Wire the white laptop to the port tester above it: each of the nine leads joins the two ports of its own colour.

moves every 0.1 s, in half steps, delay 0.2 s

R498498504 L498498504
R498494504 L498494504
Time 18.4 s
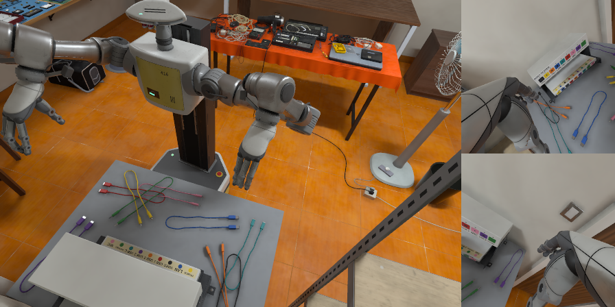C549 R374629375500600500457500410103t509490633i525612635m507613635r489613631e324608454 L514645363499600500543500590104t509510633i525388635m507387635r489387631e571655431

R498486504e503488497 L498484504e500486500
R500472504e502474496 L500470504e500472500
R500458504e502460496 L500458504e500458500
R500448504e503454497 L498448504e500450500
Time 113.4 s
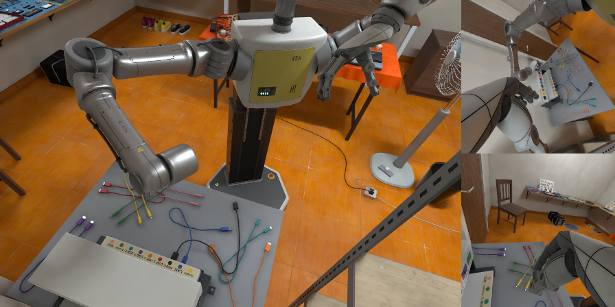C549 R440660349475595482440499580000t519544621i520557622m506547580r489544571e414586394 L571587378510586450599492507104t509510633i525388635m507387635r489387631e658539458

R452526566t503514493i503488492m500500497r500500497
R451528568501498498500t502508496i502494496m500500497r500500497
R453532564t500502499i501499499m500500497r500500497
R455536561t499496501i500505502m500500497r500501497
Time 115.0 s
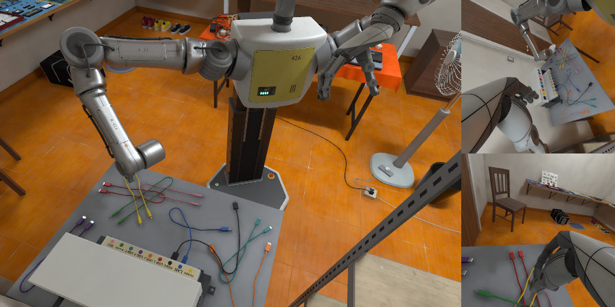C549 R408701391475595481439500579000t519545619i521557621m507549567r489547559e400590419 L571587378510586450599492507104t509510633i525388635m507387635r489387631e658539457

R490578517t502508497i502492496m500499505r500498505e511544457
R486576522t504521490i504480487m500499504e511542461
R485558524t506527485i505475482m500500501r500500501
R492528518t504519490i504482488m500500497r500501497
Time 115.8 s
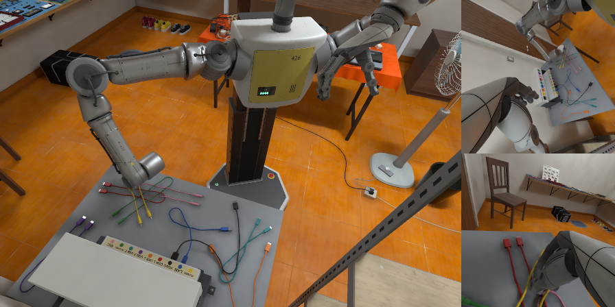C549 R403724397476595481438500579000t519545619i520555619m507548568r489546560e402603409 L571587378510586450599492507104t509510633i525388635m507387635r489387631e658539457

R502498501t499494502i499506503m500500501r500501500
Rt499496501m500499504r500499503
Rt502511495i502490494m500499506r500498505
Rt505523488i504478485
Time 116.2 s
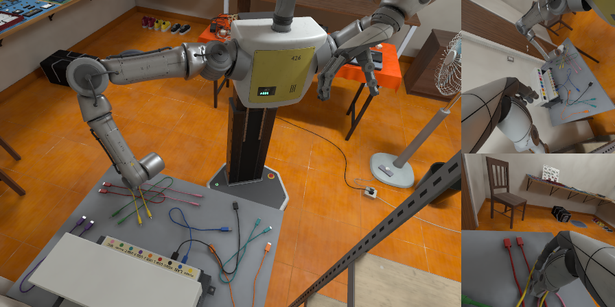C549 R403724397476595481439500579000t518540621i521561622m507549566r489547559e402603409 L571587378510586450599492507104t509510633i525388635m507387635r489387631e658539457

Rt506526486i504476482m500500501r500500501
R498506505t504518492i503483489m500500497r500501497
R491520516t502512496i503489494
R489524519t501506498i502494497m500500497
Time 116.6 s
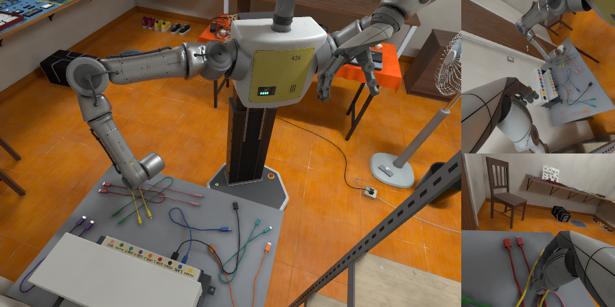C549 R403724397476595481439500579000t519546618i520555619m507548571r489546563e402603409 L571587378510586450599492507104t509510633i525388635m507387635r489387631e658539457

Rt500501500i501500500m500501497r500501498
Rt499494502i500506502m500501497r500501498
Rt500500501i500499500m500500501r500501500
R501498503t502513495i502487493m500499504r500499503
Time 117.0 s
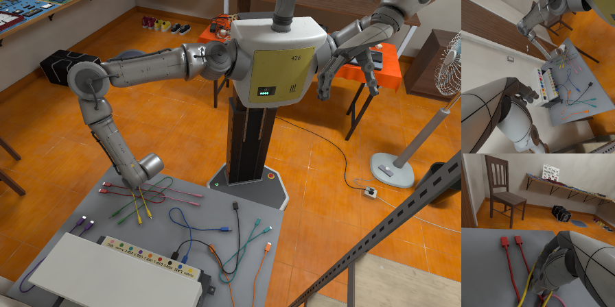C549 R401728399476595481439500579000t519544619i521557621m507549566r489547559e402606409 L570587378510586450599492507104t509510633i525388635m507387635r489387631e658539457

Rt505525487i505476484
Rt506525486i506478484m500500501r500499501
R502488501t505521489i505481487m500500501r500500501
R502468501t502507496i502494496m500501504r500498504
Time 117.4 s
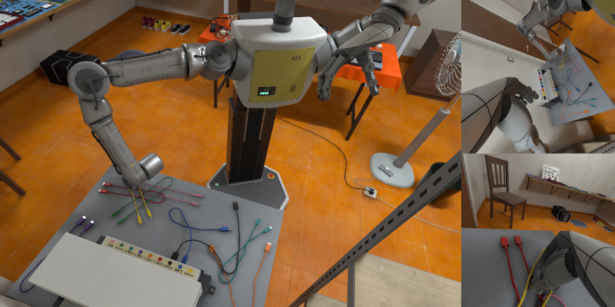C549 R401728400476595481439500579000t519545620i520555620m507548569r489546561e402606409 L571587378510586450599492507104t509510633i525388635m507387635r489387631e658539457

R496460518500502500500t499491502i499510503m500499505r500497507
R485466546502508496500t497485503i497516504m500499508r500498508
R477480573505512494500m500499508
R472492586505514494500t499493501i498507501r500500503
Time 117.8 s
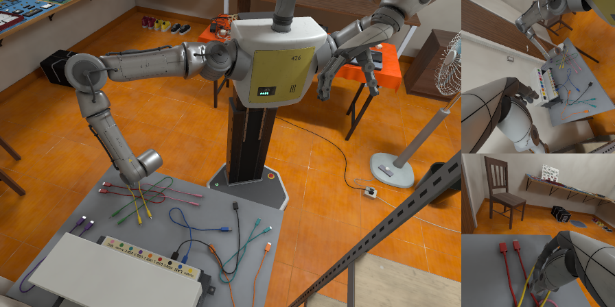C549 R400723402476595482439500579000t518541620i521560621m507547573r489543567e401602412 L571587378510586451599492507104t509510633i525388635m507387635r489387631e658539457

R477508575505512494500
R484524550
R493534525501504498500
R500532509
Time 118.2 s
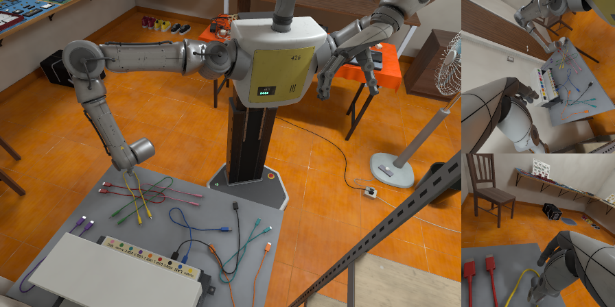C549 R395723417479597487446500584011t516531622i518571624m507547580r489543571e398597421 L571587378510586450599492507104t509510633i525388635m507387635r489387631e658539457

R501522503
R501510503
hold
Rt500503499i500497499m500500499
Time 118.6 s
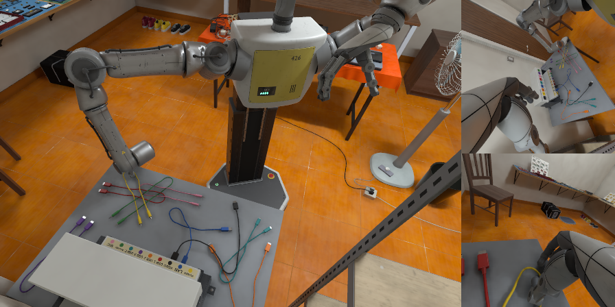C549 R395728419479597487447500585011t517531622i518571623m507547580r489543571e398601418 L571587378510586451599492507104t509510633i525388635m507387635r489387631e658539457

Rt500509498i501492497m500500497r500500497
Rt502517495i503484494m500500496
Rt502525490i504477488m500500496r500500497
Rt502525489i504478488m500500497r500500497
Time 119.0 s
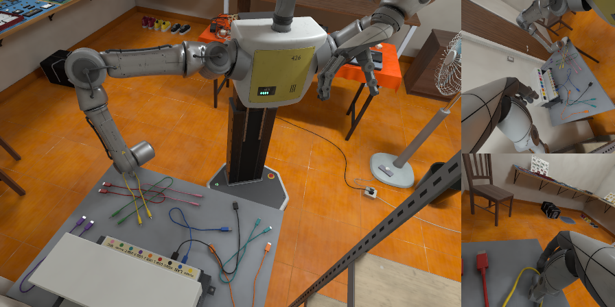C549 R394729419479597487447500585002t518537620i519565621m507547578r489543570e398602418 L571587378510586450599492507104t509510633i525388635m507387635r489387631e658539457

Rt502521492i503482491m500500497r500500497
Rt501516494i502485493m500500497r500500497
Rt501513495i502489495m500500497r500501497
R502498501t501511496i502491496m500500497r500501497
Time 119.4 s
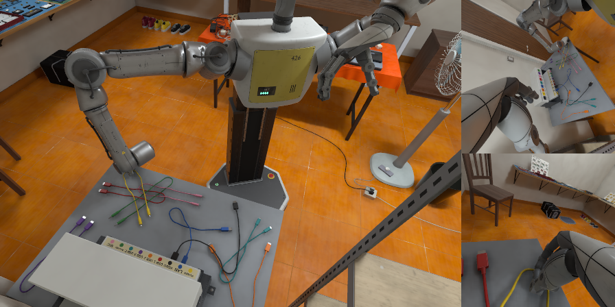C549 R394729419479597487447500585000t519544620i520557621m507547574r489543566e398602418 L571587378510586450599492507104t509510633i525388635m507387635r489387631e658539457

Rt501511496m500500497r500501497
R502494501t501511496m500500497
R502486501t501513495i499488494m500501498r500501498
R502476501t501513494
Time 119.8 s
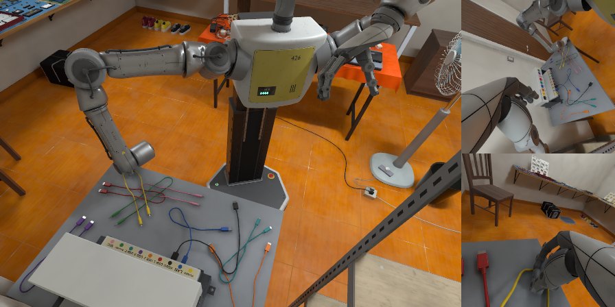C549 R395729419479597487447500585000t519545621i523557622m507547570r489545562e398602418 L571587378510586450599492507104t509510633i525388635m507387635r489387631e658539457

R502468501t501512495m500501499r500502499
R504466500t501513494m500501499
R503466497t501513494i501487493
R503476497t501513494
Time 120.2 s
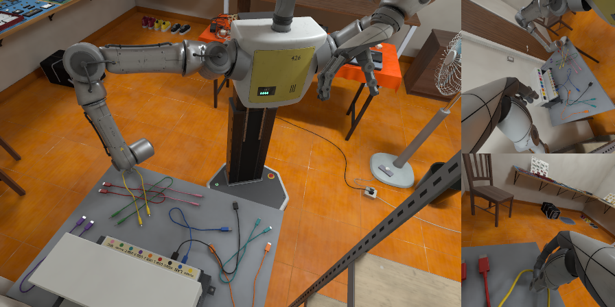C549 R395724418479597487447500585000t519545622i521557623m507548568r489546560e398599420 L571587378510586450599492507104t509510633i525388635m507387635r489387631e658539457

R502488501t502514494
Rt502514494
Rt502515494
Rt502515493
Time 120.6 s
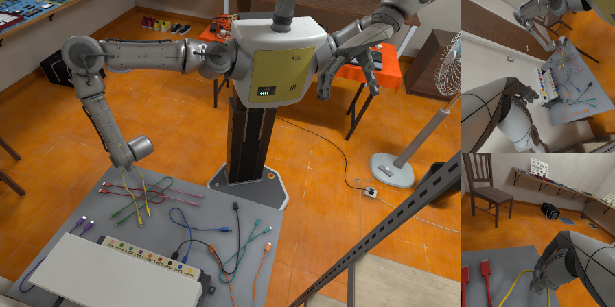C549 R395720418479597487447500585000t519544622i520556623m507549567r489547560e397595423 L571587378510586450599492507104t509510633i525388635m507387635r489387631e658539457

Rt502515493i503487492
R503486497t502515493
R506464492t502515493
R509442484t502515493
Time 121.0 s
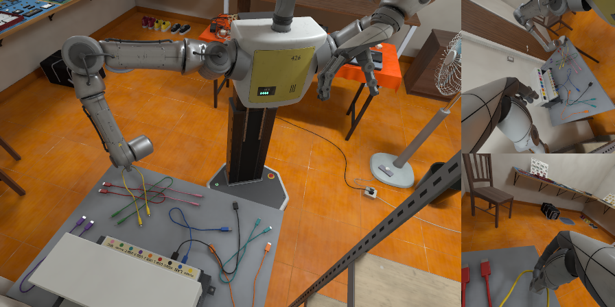C549 R395720418479597487447500585000t519545622i520557623m507549567r489547560e397595423 L571587378510586450599492507104t509510633i525388635m507387635r489387631e658539457

R514428480t502516492i503485491
R516420474t502519491i504483489
R515418472500498500500t503522488i505480486
R517418468t503525486i505477484
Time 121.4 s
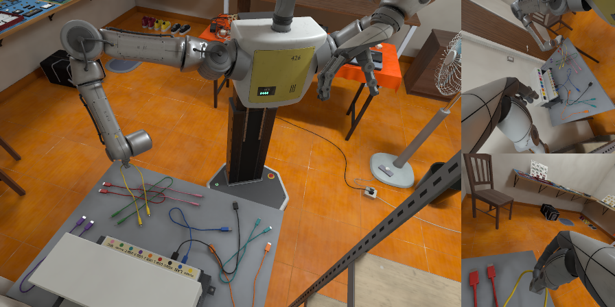C549 R397708414479597487447500585000t519545622i520556623m507549567r489547560e397588430 L571587378510586450599492507104t509510633i525388635m507387635r489387631e658539457

R519420467500498500500t504528484i506475481
R521422463500498500500t504531482i506473479
R521422463500496500500t504531481e501490527
R521422463t504531481i506472478
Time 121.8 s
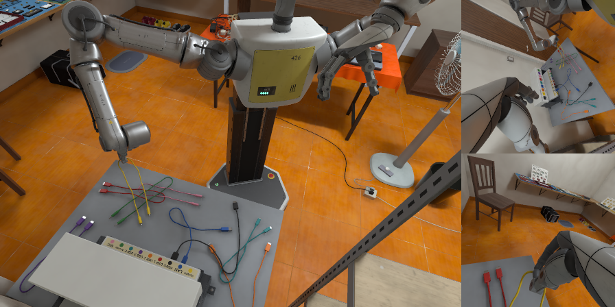C549 R400691407480597487446500584000t519545622i520556624m507549567r489547560e398581438 L571587378510586450599492507104t509510633i525388635m507387635r489387631e658539457

R520424461500496500500t504531481
R521424459t504531481
R521426455499498502500t504531480
R519434458499498502500t504531480
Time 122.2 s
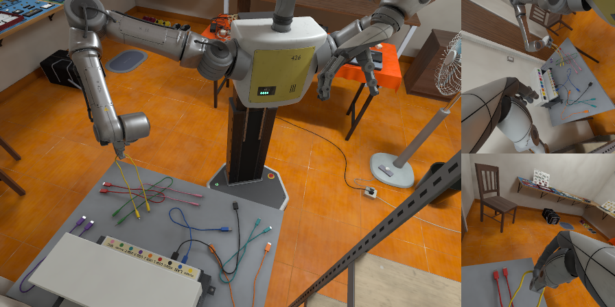C549 R404676399480597487444500583000t519546623i520557624m507549567r489547560e398579443 L571587378510586450599492507104t509510633i525388635m507387635r489387631e658539457

R516446465t504531480
R513464477500498500500t504531480
R507482490t504531480
Rt504531480
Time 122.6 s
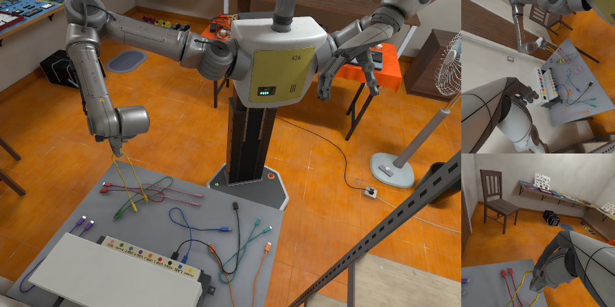C549 R408663391480597487443500582000t519546623i520557624m507549567r489547560e398578442 L571587378510586450599492507104t509510633i525388635m507387635r489387631e658539457

Rt504531480
Rt504531480
R509492495t504531480
R521478483t504531480
R536468470t504531480
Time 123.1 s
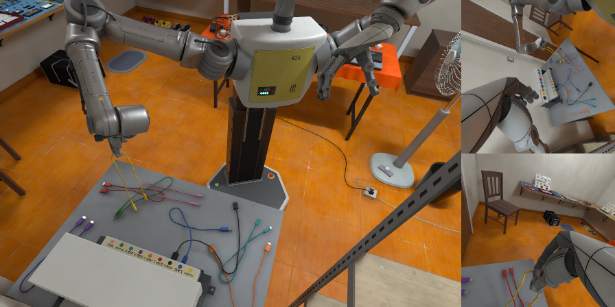C549 R408663390480597486443500582000t519546623i520557624m507549567r489547560e398579442 L571587378510586450599492507104t509510633i525388635m507387635r489387631e658539457

R548466458t504531480
R556474449t504531480
R561486444500498500500t504531480
R563498445t504531480
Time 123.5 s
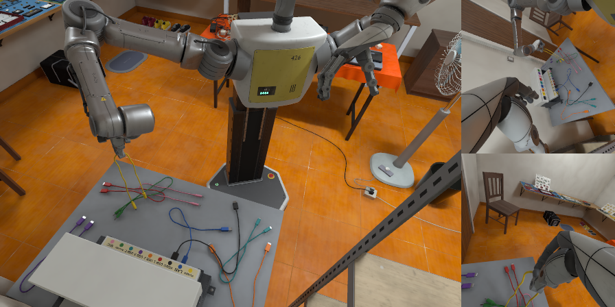C549 R414657384480597486443500582000t519546623i520557624m507549567r489547560e399580435 L571587378510586450599492507104t509510633i525388635m507387635r489387631e658539457

R564506446t504531480
R556522455498498499500t504531480e525518421
R541542468t504531480
R513554495t504531480
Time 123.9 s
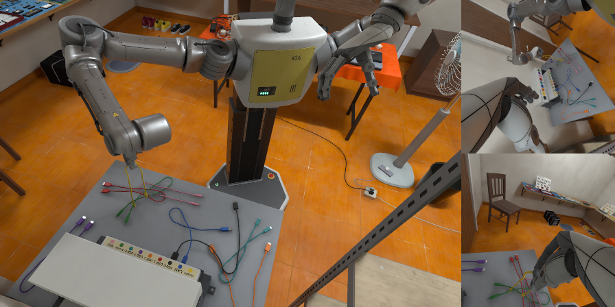C549 R427657372480597487442499582000t519546623i520557624m507549567r489547560e402585418 L571587378510586450599492507104t509510633i525388635m507387635r489387631e658539457

R484558526t504531480
R462552549t504531480
R455546559t504531480
R455542559t504531480
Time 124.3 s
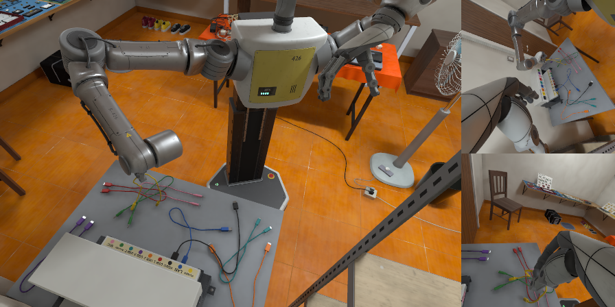C549 R430667369480597486442500581000t519546623i520557624m507549567r489547560e404588411 L571587378510586451599492507104t509510633i525388635m507387635r489387631e658539457

R456542557t504531480
R457546555t504531480
R460550554t504531480
R463554551t504531480
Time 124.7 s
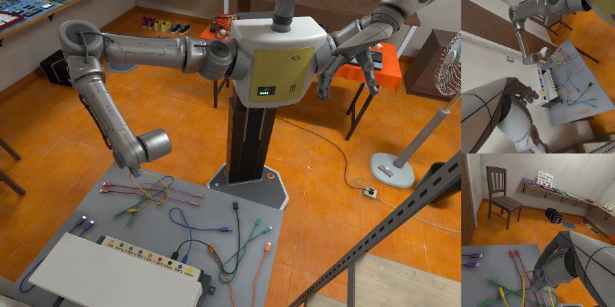C549 R421677381481597485442500581000t519546623i520557624m507549567r489547560e400587421 L571587378510586450599492507104t509510633i525388635m507387635r489387631e658539457

R467558549t504531480
R470564546t504531480
R474566543t504531480
R476568538t504531480
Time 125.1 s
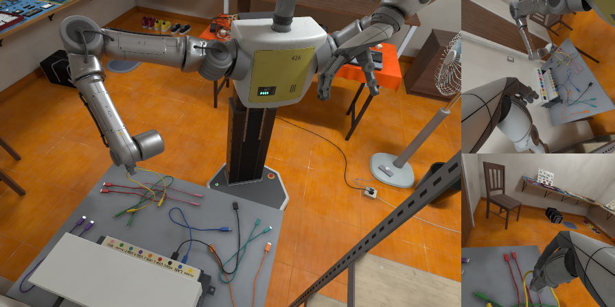C549 R413689391481597486442500581000t519546623i520557624m507549567r489547560e399587426 L571587378510586450599492507104t509510633i525388635m507387635r489387631e658539457

R480572535t504531480
R486576526t504531480
R490578517t504531480
R491578516t504531480e507546457
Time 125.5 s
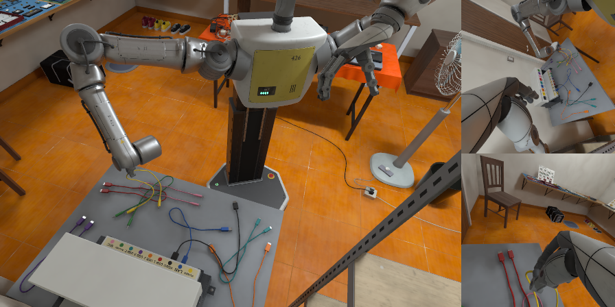C549 R407704398481597486442500581000t519546623i520557624m507549567r489547560e398591423 L571587378510586450599492507104t509510633i525388635m507387635r489387631e658539457

R487576523t504531480e509548460
R483564527t504531480
R483548527t504531480
R487528523t504531480
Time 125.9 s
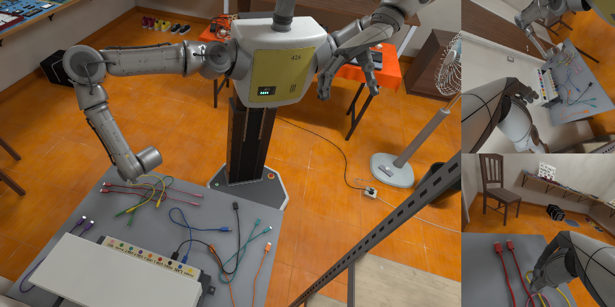C549 R405721402481597486442500581000t519546623i520557624m507549567r489547560e399600415 L571587378510586450599492507104t509510633i525388635m507387635r489387631e658539457

Rt504531480
R500500504t503527484i505475481
Rt502522488i504479486m500500499r500501499
Rt502516492i503484490
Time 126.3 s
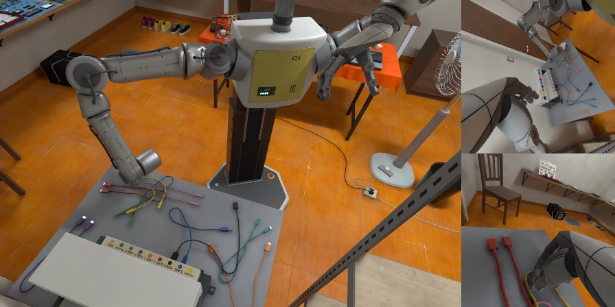C549 R402728406481597485441500581000t519546623i520557624m507549567r489547560e399605414 L571587378510586450599492507104t509510633i525388635m507387635r489387631e658539457

Rt502517492i503483490
Rt503520489i504481487m500500501r500499500
Rt503523487i505478485
Rt503526485i505475482r500499501
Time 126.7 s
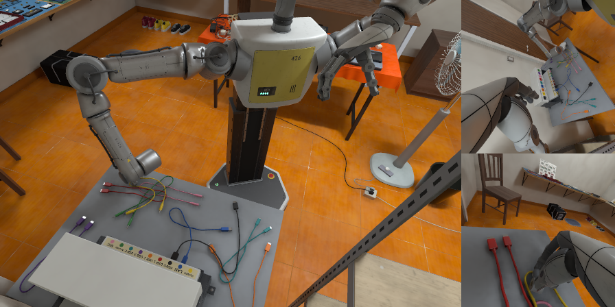C549 R402728406481597486442500581000t519546623i520557624m507549566r489548559e399605414 L571587378510586450599492507104t509510633i525388635m507387635r489387631e658539457

Rt503522488i505479486
Rt502520489i504481487
Rt503523487i505478485
Rt503526485i505476482
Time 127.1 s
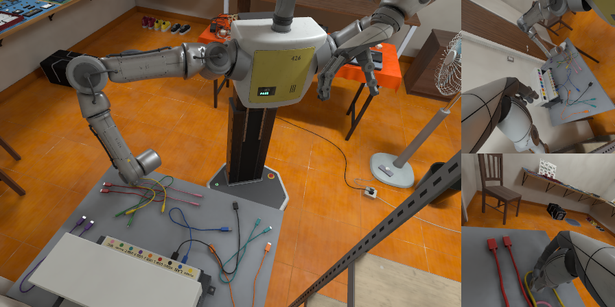C549 R402728406481597486442500581000t519546623i520557624m507549567r489546560e399605414 L571587378510586450599492507104t509510633i525388635m507387635r489387631e658539457

Rt503524487i505478485
Rt503526486i505476483
Rt504528483i506474480
Rt505531480i507471477
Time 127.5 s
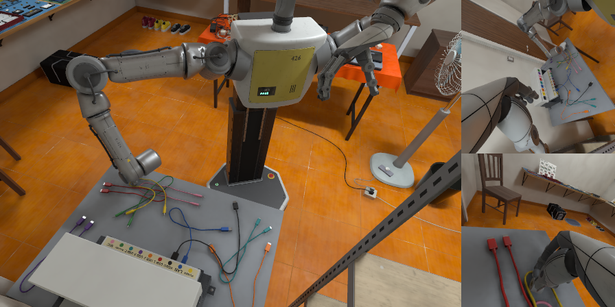C549 R402728406481597486442500581000t519546623i520557624m507549567r489546560e399605414 L571587378510586450599492507104t509510633i525388635m507387635r489387631e658539457

Rt505532480
Rt505531480
Rt504530482i506472479e496510509
Rt505532480i507471477e492514518
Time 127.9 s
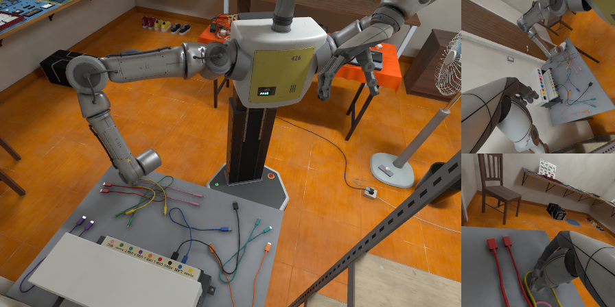C549 R402728406481597486442500581000t519546623i520557624m507549567r489546560e399605414 L571587378510586450599492507104t509510633i525388635m507387635r489387631e658539457

Rt505532480e488516527
Rt505532480e491518524
Rt505532480e491518524 Le499502497
Rt505532480e489520528
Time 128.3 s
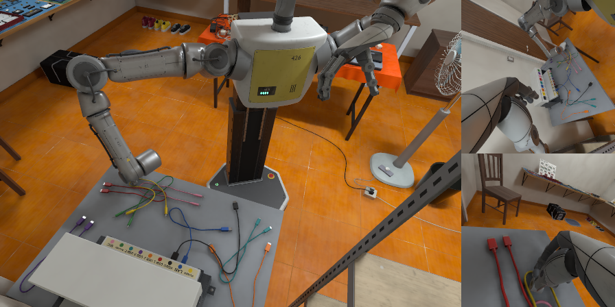C549 R402728406481597486442500581000t519546623i520557624m507549567r489546560e398606417 L571587378510586450599492507104t509510633i525388635m507387635r489387631e658539457

Rt505531480e490520526
Rt503526485i505475482m500500499r500501499e492518523
Rt503522488i505479486e491520524
Rt503524487i505477484e491520529
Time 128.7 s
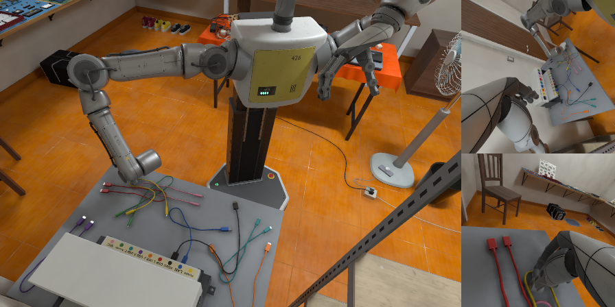C549 R402728406481597486442500581000t519546623i520557624m507549567r489546560e396610423 L571587378510586450599492507104t509510633i525388635m507387635r489387631e658539457

Rt503522488i505479486e492524527
Rt503525486i505477484m500500501e492526527
Rt504528484i506475481r500499501e491530533
Rt503525486i505477483e488536550
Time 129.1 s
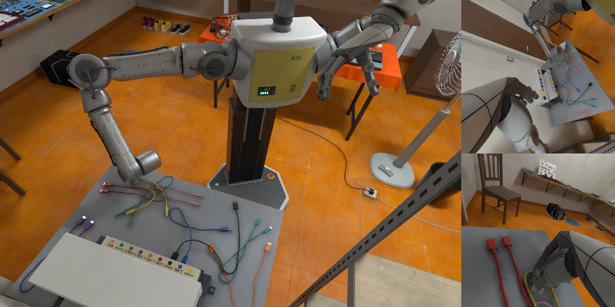C549 R402728406481597486442500581000t519545623i520556624m507549566r489547559e394613428 L571587378510586450599492507104t509510633i525388635m507387635r489387631e658539457

R501484498t504527484i506475481
R501462498t504530481i506472478
R506438487t505532480i507471477
R509422484t503527485i505476482m500500499r500501499
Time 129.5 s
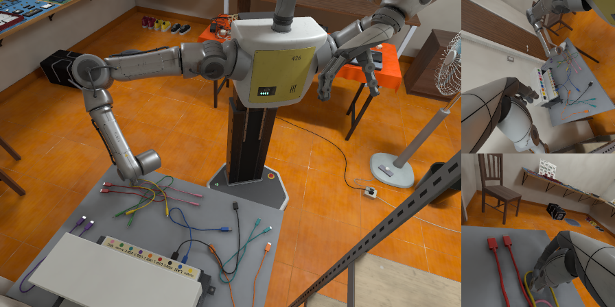C549 R402727406481597486442500581000t519545623i520556624m507549567r489546560e393616434 L571587378510586451599492507104t509510633i525388635m507387635r489387631e658539457

R509414484t503522488i505479486
R508414486t503525486i505477483
R507416485t504528484i506475481m500500501
R507414484t504530481i506472478r500499501
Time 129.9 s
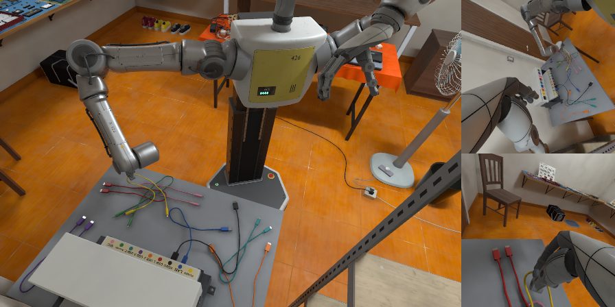C549 R403713403480597485442500581000t519545623i520556625m507549567r489547559e394603433 L571587378510586451599492507104t509510633i525388635m507387635r489387631e658539457

R508414482t505532480i507471476
R510416478t505532480
R512418475t505532480
R513418471t505532480
